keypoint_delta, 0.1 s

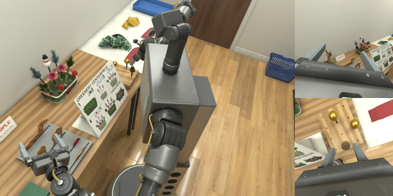R 57 1100 1374, -36 91 20, 50 0 87, 56. L -275 781 477, -61 7 79, 76 30 57, 110. Base. Camera 1295, 10 72 68, 99 -14 0

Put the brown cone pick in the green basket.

R501518502502501503504500501 L499501500 B500500500
